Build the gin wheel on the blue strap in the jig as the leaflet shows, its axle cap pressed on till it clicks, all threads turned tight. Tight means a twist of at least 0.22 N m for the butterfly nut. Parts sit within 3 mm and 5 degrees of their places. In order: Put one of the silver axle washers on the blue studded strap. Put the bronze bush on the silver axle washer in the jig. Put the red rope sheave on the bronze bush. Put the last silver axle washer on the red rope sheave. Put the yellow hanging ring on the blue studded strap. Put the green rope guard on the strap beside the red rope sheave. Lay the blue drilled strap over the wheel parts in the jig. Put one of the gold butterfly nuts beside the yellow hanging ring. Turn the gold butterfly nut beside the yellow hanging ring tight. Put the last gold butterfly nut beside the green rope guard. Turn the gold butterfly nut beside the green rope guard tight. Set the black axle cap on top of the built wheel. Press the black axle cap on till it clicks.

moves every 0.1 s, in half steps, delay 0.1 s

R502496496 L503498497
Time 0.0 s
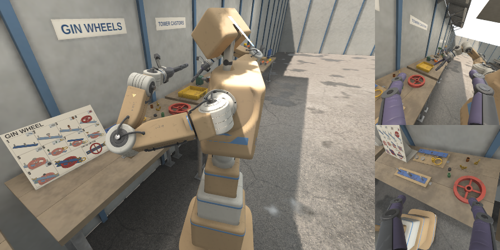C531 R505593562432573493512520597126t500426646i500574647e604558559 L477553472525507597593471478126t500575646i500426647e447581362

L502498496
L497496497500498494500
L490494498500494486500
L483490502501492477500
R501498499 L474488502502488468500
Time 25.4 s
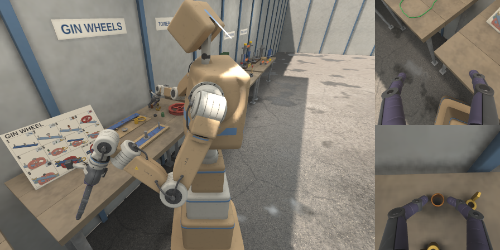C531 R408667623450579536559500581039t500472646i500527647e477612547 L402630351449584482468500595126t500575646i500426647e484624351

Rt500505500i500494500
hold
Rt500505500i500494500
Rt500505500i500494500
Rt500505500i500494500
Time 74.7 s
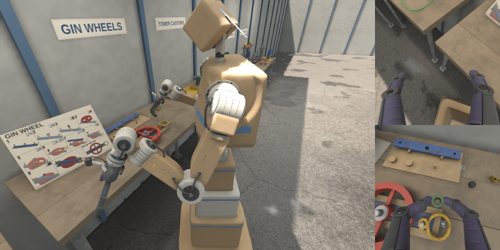C531 R428639535447583519533499594019t500482645i500517646e514627539 L416630354448584482468500595126t500575646i500426647e497624354

R468492366498474501500
R471492374498476501500
R476492394498478501500
R482492420497484499500
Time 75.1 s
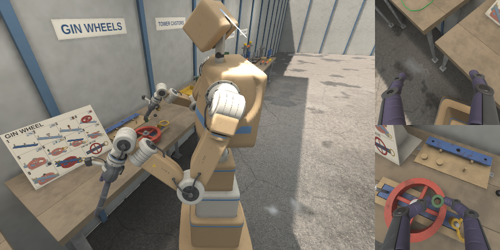C531 R422639509445583511517499599019t500482645i500517646e503625534 L416630354448584482468500595126t500575646i500426647e497624354

R490494455498490501500
R497494483498496501500
hold
hold
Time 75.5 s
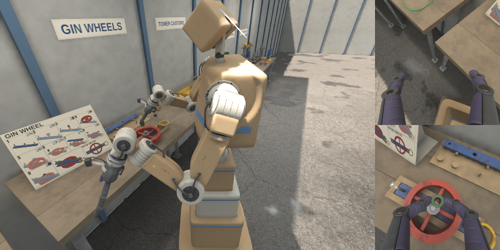C531 R419638498444583506510499600019t500482645i500517646e498624529 L416631353448584483468500595126t500575646i500426647e497624354

B500500501
B500497508
B500491520
B501485535
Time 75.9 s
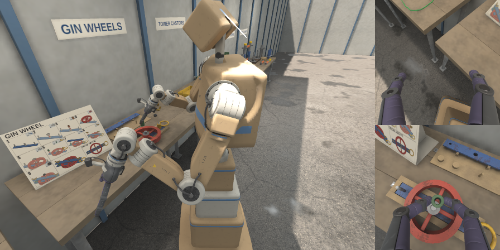C531 R419638497444583505509500600019t500482645i500517646e498625528 L416631353449584482468500595126t500575646i500426647e498624354

B501479549
B502475560
B502471569
B503469575
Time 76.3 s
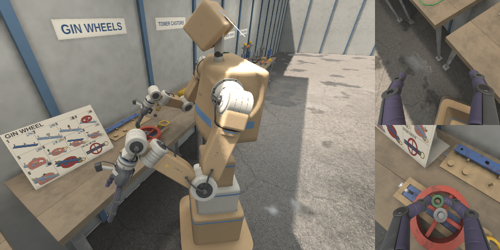C531 R412638490444583498496500600019t500482645i500517646e487625531 L429630347451584476456500590126t500575646i500426647e509624358

B502468576
B503468577
B502470571
B502474563
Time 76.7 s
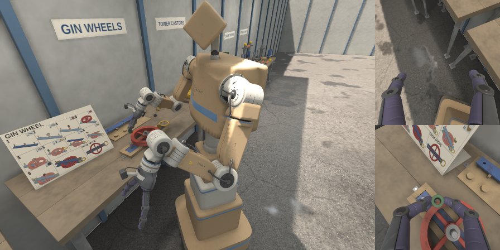C531 R404638475446583486474500597019t500482645i500517646e468625532 L451630339458584466438500578126t500575646i500426647e527624368

B501478553
B501483541
B501489525
hold
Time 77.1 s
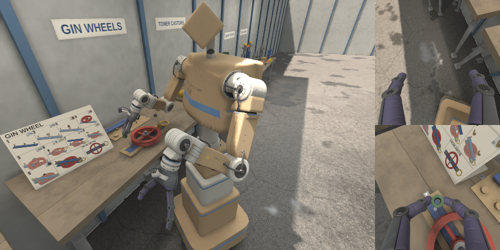C531 R400638465449583478460500592019t500482645i500517646e455625530 L468630337463584460426500567126t500575646i500426647e539624377

hold
hold
hold
hold
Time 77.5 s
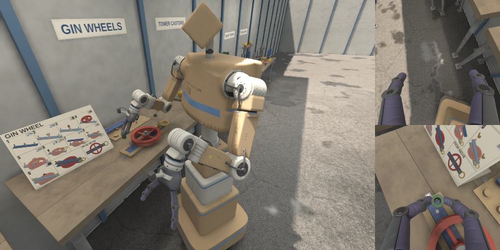C531 R399638463449583477458500591019t500482645i500517646e453625529 L470631337464584459425500566126t500575646i500426647e540624378

hold
R500506502
R500516502
R500522504
